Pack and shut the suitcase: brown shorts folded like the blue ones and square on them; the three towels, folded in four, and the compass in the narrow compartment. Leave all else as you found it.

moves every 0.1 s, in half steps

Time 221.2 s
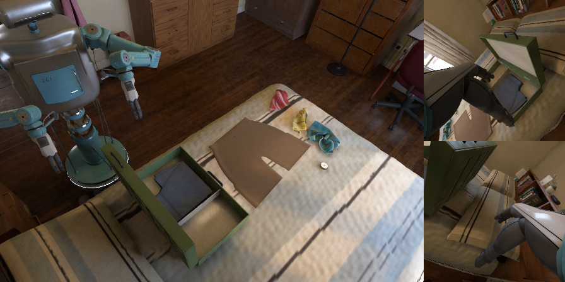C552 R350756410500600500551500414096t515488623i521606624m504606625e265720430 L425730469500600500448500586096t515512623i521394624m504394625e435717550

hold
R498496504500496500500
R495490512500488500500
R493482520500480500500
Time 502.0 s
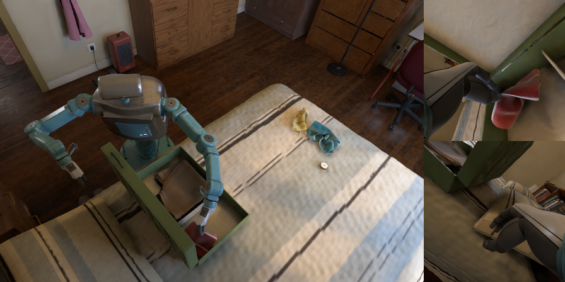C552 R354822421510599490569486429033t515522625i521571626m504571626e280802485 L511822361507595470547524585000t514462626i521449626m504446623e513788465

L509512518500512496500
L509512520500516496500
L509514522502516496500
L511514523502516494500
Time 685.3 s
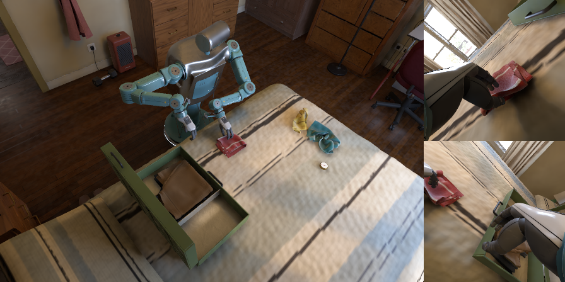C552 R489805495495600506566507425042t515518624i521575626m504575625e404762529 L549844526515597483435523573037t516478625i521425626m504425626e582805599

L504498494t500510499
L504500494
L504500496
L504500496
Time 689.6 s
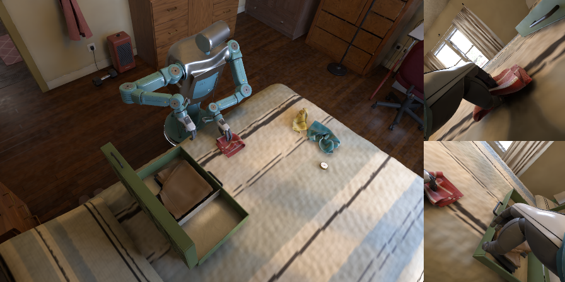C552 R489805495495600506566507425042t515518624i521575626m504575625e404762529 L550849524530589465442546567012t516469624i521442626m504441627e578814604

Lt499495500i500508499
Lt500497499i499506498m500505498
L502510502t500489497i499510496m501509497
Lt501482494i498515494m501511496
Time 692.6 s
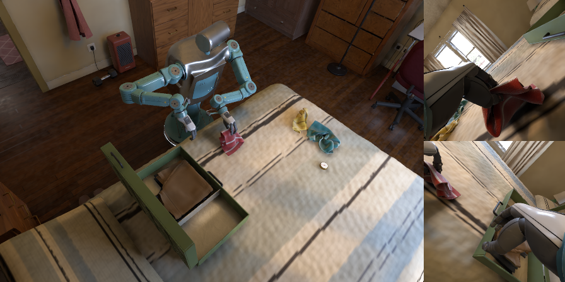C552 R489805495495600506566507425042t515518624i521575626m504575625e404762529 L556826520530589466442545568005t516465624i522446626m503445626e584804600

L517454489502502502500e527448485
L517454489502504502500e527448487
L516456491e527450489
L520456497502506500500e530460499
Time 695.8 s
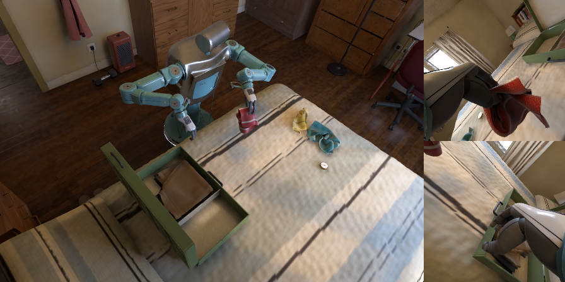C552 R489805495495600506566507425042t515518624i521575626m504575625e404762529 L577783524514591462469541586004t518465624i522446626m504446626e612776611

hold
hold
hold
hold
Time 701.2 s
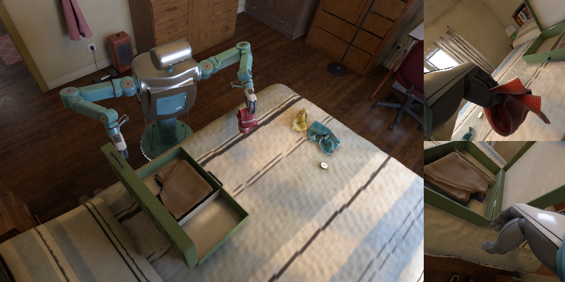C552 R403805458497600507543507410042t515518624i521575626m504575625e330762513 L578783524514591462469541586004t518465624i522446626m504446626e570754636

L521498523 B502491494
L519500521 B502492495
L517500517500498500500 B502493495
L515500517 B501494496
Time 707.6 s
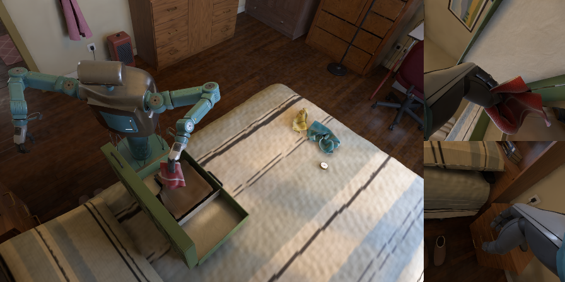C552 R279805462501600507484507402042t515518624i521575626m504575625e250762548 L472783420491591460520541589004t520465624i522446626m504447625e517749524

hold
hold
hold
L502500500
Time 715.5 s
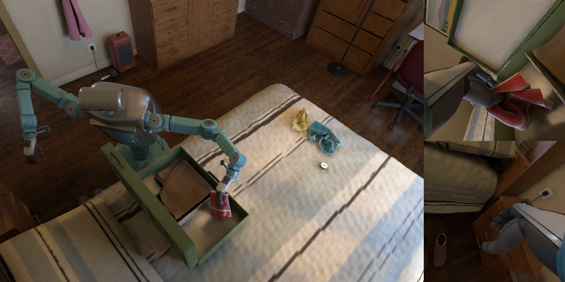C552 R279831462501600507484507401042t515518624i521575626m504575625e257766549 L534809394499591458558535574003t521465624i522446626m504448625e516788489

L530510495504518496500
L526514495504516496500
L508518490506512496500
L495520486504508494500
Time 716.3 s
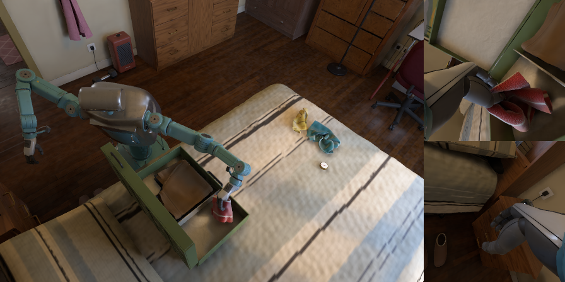C552 R279831462501600507484507401042t515518624i521575626m504575625e257766549 L536818389500593464570526567003t522465624i522446626m504448625e510794471

L483526481502502492500
L483526483502500494500
L479520481502500494500
L475514479504500494500
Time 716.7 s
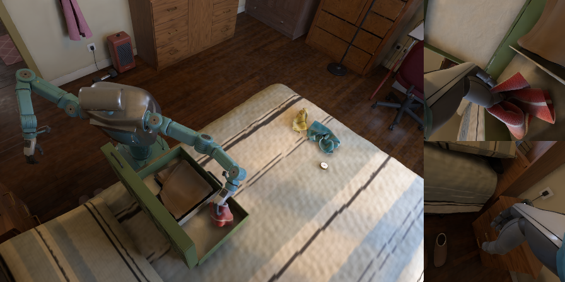C552 R279831462501600507484507401042t515518624i521575626m504575625e257766549 L532823385504594466571521567003t522466624i522446626m504448625e510796472

L473512477504502494500
L473510477502502494500
L473510477502500494500
L471510477504500494500
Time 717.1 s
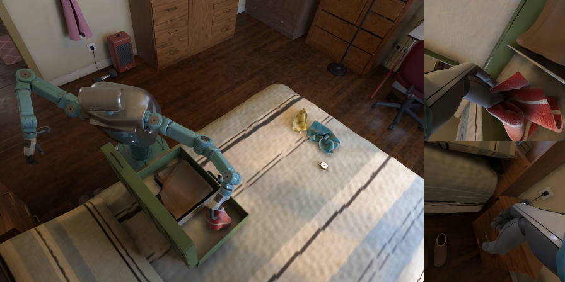C552 R279831462501600507484507401042t515518624i521575626m504575625e257766549 L527825381508594468572517567003t522466624i522447626m504448625e509797470

L473510477504500494500
L473508477504500494500
L473510477504500494500
L473510477502500494500
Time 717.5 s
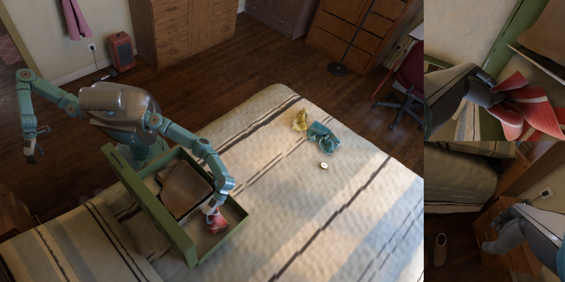C552 R279831462501600507484507401042t515518624i521575626m504575625e257766549 L521828376512595472573511568003t522466624i522447626m504448625e507798466

L473510477502500494500
L473510477504500492500
L471510477504500492500
L473512477502500494500i498514495
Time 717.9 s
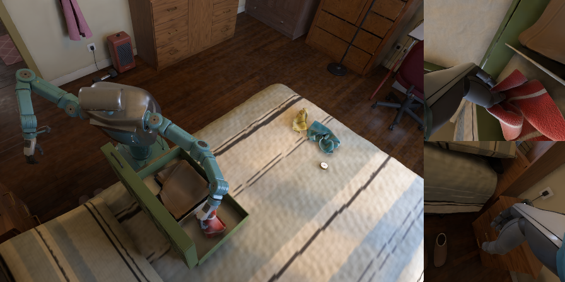C552 R279831462501600507484507402042t515518624i521575626m504575625e257766549 L515830371517595474573505568003t522466624i522447626m504449625e504800462

L479508481502500496500
L485506487502500496500t496481493
L490504494t496480493i497514494m501506497
hold
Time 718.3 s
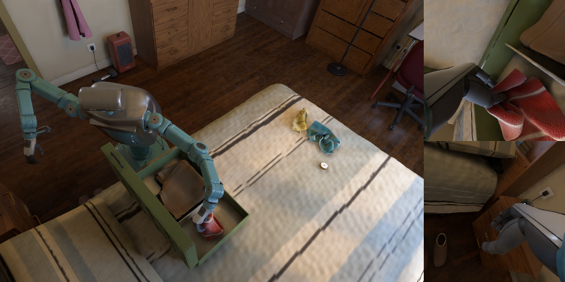C552 R279831462501600507484507401042t515518624i521575626m504575625e257766549 L512831368520595476573502568003t521467625i522448626m504449625e503800460

Lm500505498
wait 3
Lt498479493
hold
Li501515494
Lm501505498
L496502498502502500500
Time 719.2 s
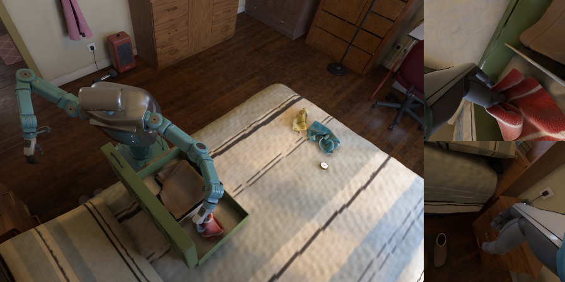C552 R279831462501600507484507401042t515518624i521575626m504575625e257766549 L512831368520595476573502568003t519466625i518448626m504450624e503800460

L492506496502504498500
L490508494
L490506496500504498500
L490506496500504498500
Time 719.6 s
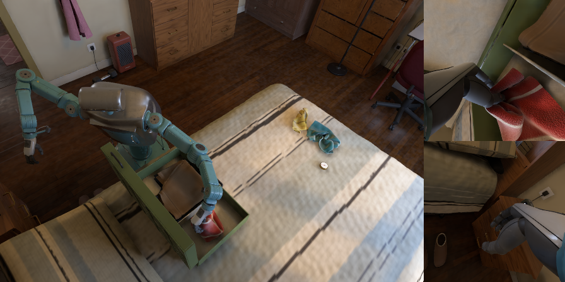C552 R279831462501600507484507401042t515518624i521575626m504575625e257766549 L510833367520595476574501567002t520467625i517448626m504451624e502801458

L490506496502504498500
L492506496502504498500
L492506496500504498500
L492506496500504498500
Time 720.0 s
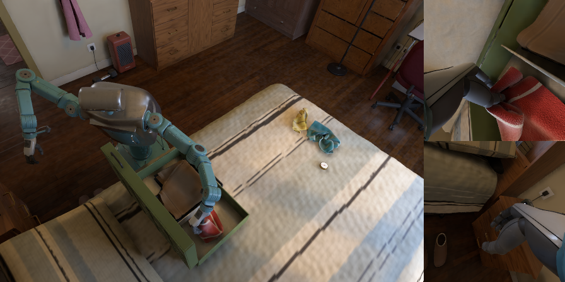C552 R279831462501600507484507401042t515518624i521575626m504575625e257766549 L508834366521595476577499564002t520467625i517448626m504451624e501801457

L490506496500504498500
L490506494502504498500
L490506496502504498500
L490506496500504498500
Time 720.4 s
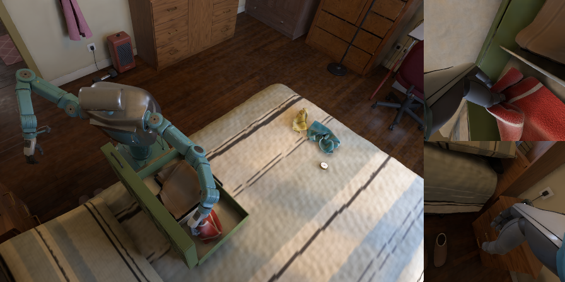C552 R279831462501600507484507402042t515518624i521575626m504575625e257766549 L506835365521595476579498562002t520467625i517448626m504451624e499801455

L492508496500504498500
L492508496502504498500
L492506496
L492508496500502498500
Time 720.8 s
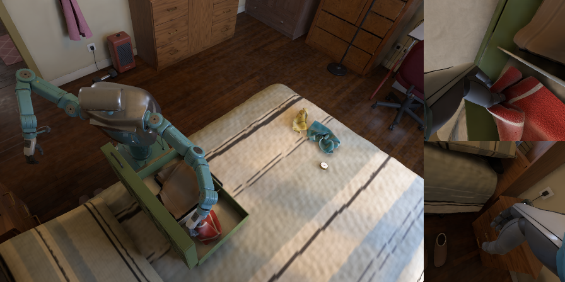C552 R279831462501600507484507401042t515518624i521575626m504575625e257766549 L504837364522595476580496560002t520467625i517448626m504451624e498802454

L492508496500504498500
L492508496
L492508496502502498500
L492510496502502498500
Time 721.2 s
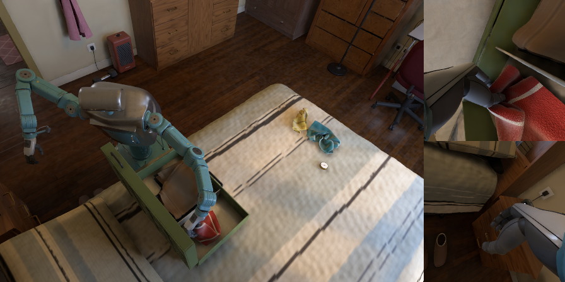C552 R279831462501600507484507401042t515518624i521575626m504575625e257766549 L503839363523594476581495558002t520467625i517448626m504451624e497802453

L492508494500504500500
L492508494500504500500
L492508496502504498500
L494508496
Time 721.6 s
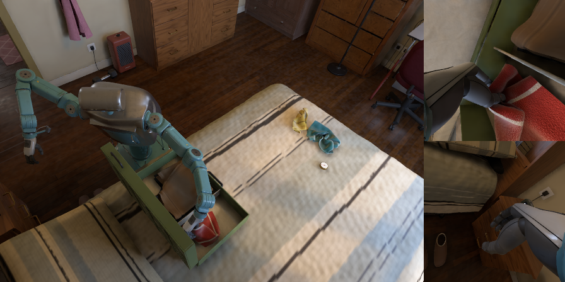C552 R279831462501600507484507401042t515518624i521575626m504575625e257766549 L501840362523594477583494556002t520467625i517448626m504451624e495803451

L494508496500502498500
L492508496500502498500
L494506496
L496504498500502500500
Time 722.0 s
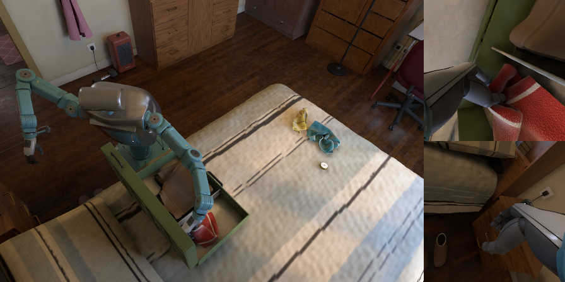C552 R279831462501600507484507401042t515518624i521575626m504575625e257766549 L500842361524594477583493555002t520467625i517448626m504451624e494803450

hold
hold
hold
L502498500t497481493i502513495m500502498
L504498502t496492497i503502498m500493500
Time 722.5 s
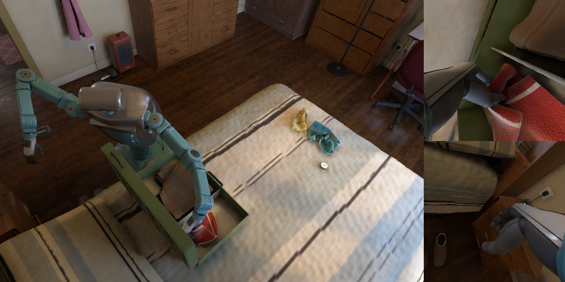C552 R279831462501600507484507401042t515518624i521575626m504575625e257766549 L500842361523594476584493554002t520467625i518448626m504451624e494803450

L504498502t495505499i502487500m500483501
L504498502t495510499i502484500m500486500
L502498502t495512500i502484499m500485501
L502498502m500492500
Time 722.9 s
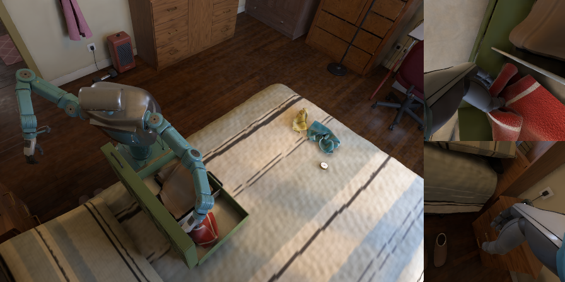C552 R279831462501600507484507401042t515518624i521575626m504575625e257766549 L501841361523594476584493554029t515476624i521431625m504432625e495803451

L504498502t499503501i501497500
L504496502i500501500m500499500
L502488504t500499500
L502480506e508486504
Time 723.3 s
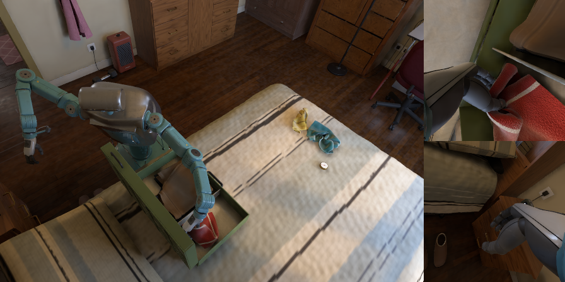C552 R279831462501600507484507401042t515518624i521575626m504575625e257766549 L501840362523594476584493554032t515477625i521430625m504430625e495803451

L502476506
L502476504
L502478504
L502476504
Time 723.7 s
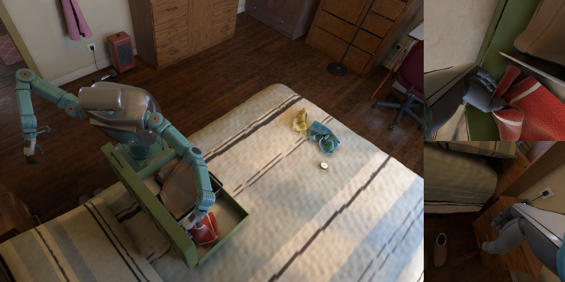C552 R279831462501600507484507402042t515518624i521575626m504575625e257765549 L501835363523594476584493554032t515477624i521430625m504430625e496800452

L504470508
L504464508
L504462510
L504462510
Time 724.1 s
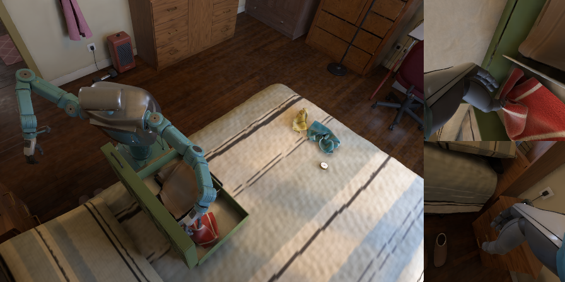C552 R279831462501600507484507401042t515518624i521575626m504575625e257765549 L502827365523594476584493554032t515477624i521430625m504430625e497798453

L504462510
L504462508
L504464508
L504466508
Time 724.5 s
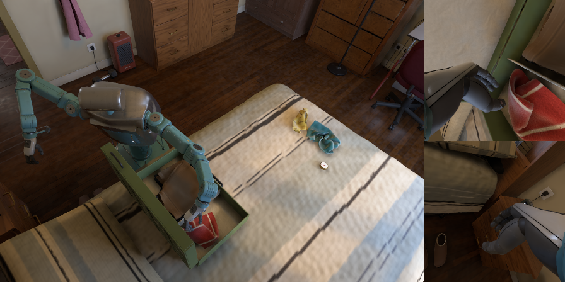C552 R279831462501600507484507401042t515518624i521575626m504575625e257765549 L503819367523594476584493554032t515477624i521430625m504430625e498795453

L504478506
hold
L500500500
hold
L500500500t500497500i500502500m500502500
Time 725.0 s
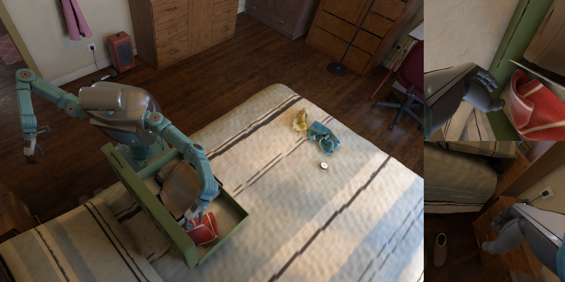C552 R279831462501600507484507401042t515518624i521575626m504575625e257765549 L503818368523594476584493554032t515477624i521430625m504430625e498793453

L502504502500494504500t500491500i500507500m500508500
L506506506498488508500t500488500i500511500m500512500
L509510512496484510500t500495500i500506500m500505500
L511512517493480512500t501495498i500503499m500501499
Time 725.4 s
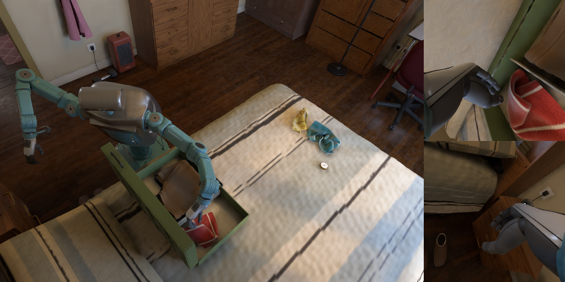C552 R279831462501600507484507401042t515518624i521575626m504575625e257765549 L505819369520595476578498562013t515467624i521439625m504439625e501795456

L511514517495478514500t500499500i500501500m500502500
L511512517495478516500t500498500m500501500
L511512517493478516500t501492498i499505499m500503499
L511512517493478514500t501485495i499510497m500505498
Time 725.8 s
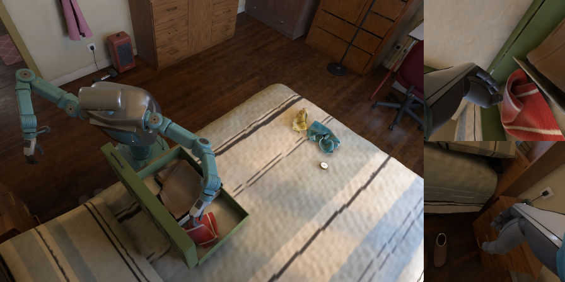C552 R279831462501600507484507401042t515518624i521575626m504575625e257765549 L507821372515596476568508573009t515464624i521441625m504440625e507798466

L511512517493478514500t500501500i500500501m500500501
L511514517495478516500t500500501i501500500m500500501
L513514517495478516500t499507503i500498501
L513514517493478514500t500501501i500501500m500501500
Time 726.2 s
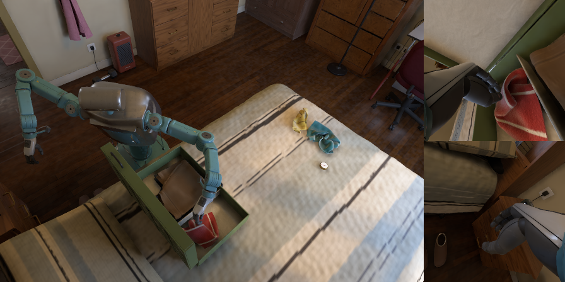C552 R279831462501600507484507401042t515518624i521575626m504575625e257765549 L509825376508596473552519583004t515462624i521443625m504441625e512796476

L511512517493478514500t500494498i499505499m500503499
L511512517495478514500t500502500i500499500m500501500
L511516517495478514500i500498501
L509522516493480512500
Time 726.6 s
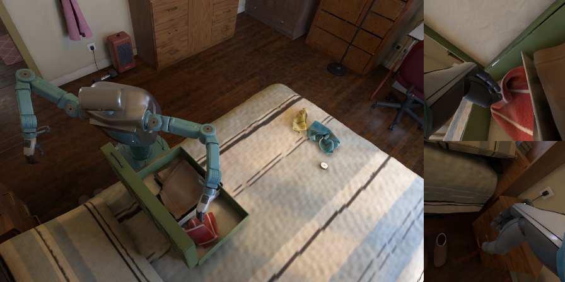C552 R279831462501600507484507401042t515518624i521575626m504575625e257765549 L511828379504595470536527590005t515463624i521443625m504443625e515791485

L507528516493480512500t500502501
L507534514496480510500
L505538514496480510500e503488520
L503540512494480508500e503494520
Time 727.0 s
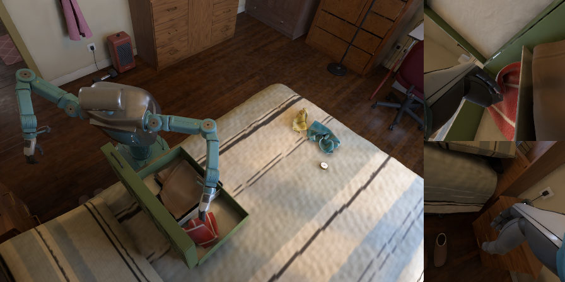C552 R279832462501600507484507402042t515518624i521575626m504575625e257766549 L512835382501594467520532593006t515464624i521443626m504443625e516787490

L502540508494484506500e502496510
L502536502494488504500
L500534498496492502500
L498524498496496500500
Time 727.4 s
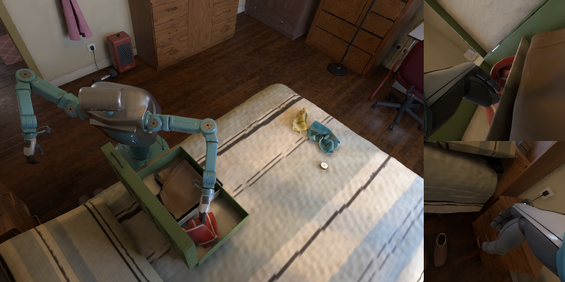C552 R279831462501600507484507402042t515518624i521575626m504575625e257766549 L513842383502593463512537592006t515464624i521443626m504443625e516786491

L498512500
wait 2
L500500500
L500500498
L500500494
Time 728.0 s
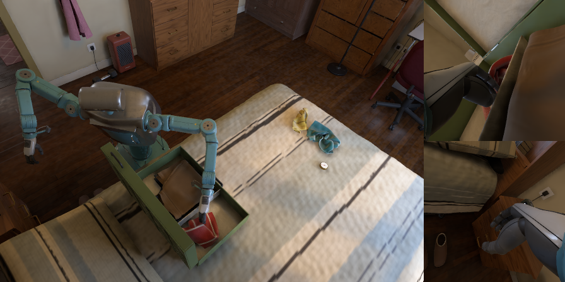C552 R279831462501600507484507401042t515518624i521575626m504575625e257765549 L512843382502593462512537592006t515464624i521443626m504443625e516787491

L498500490
L498500490498500500500
L498500490
L499500488
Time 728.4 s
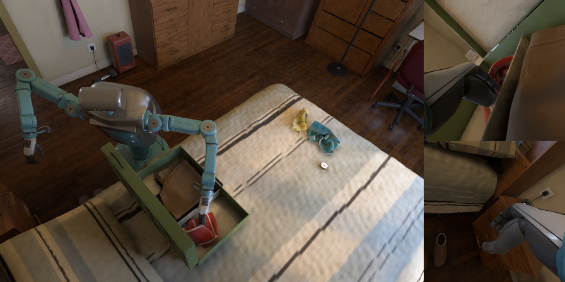C552 R279831462501600507484507401042t515518624i521575626m504575625e257765549 L512843381502592462512538592006t515464624i521443626m504443625e516788490

L499500488
L499500488
L501498488498498502500
L499500488
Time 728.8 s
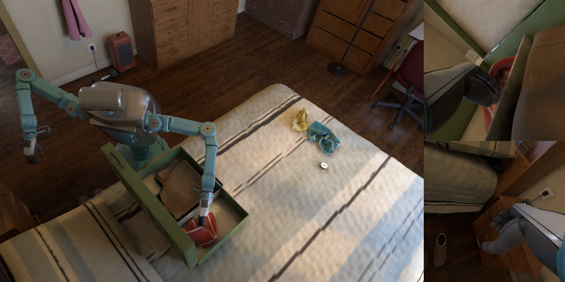C552 R279831462501600507484507401042t515518624i521575626m504575625e257765549 L512843378502592462511538592006t515464624i521443626m504443625e515790488

L499500488
L499500488
L498500490
L498500490
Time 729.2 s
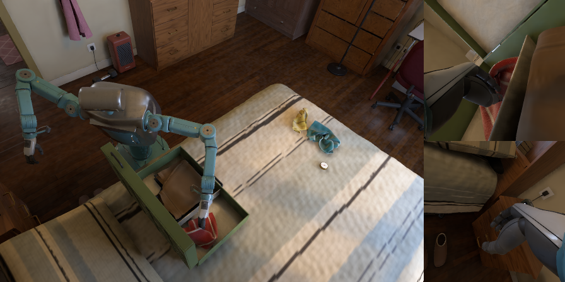C552 R279831462501600507484507401042t515518624i521575626m504575625e257765549 L511843375502592461510539592006t515464624i521443626m504443625e515792486

L499498488498500500500
L499500488
L499500488
L499500488
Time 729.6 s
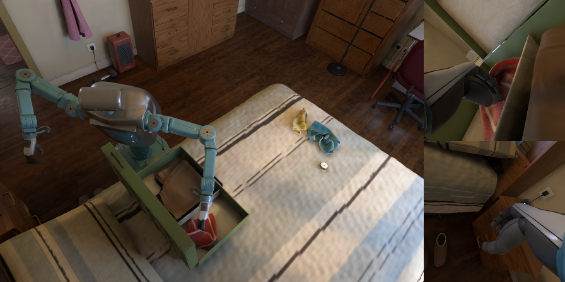C552 R279831462501600507484507401042t515518624i521575626m504575625e257765549 L511843373502592460510539591006t515464624i521443626m504443625e515794484

L501498488498500500500
L501500488
L499500488
L499500488
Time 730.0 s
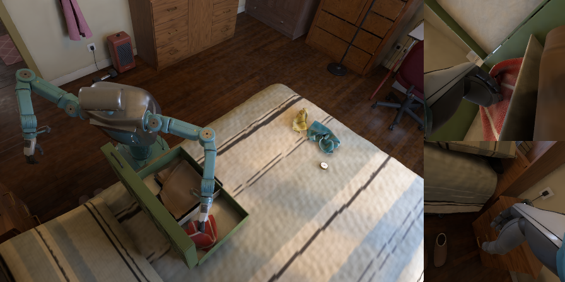C552 R279831462501600507484507401042t515518624i521575626m504575625e257765549 L511843370502591460511540591006t515464624i521443626m504443625e514795482

L499500488
L499500488498500500500
L499500488
L499500488
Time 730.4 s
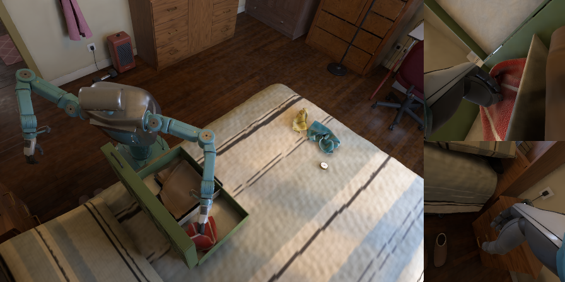C552 R279831462501600507484507401042t515518624i521575626m504575625e257765549 L511843368502591459511541591006t515464624i521443626m504443625e513797480

L499500488
L499498488
L498498490
L498500490498500498500
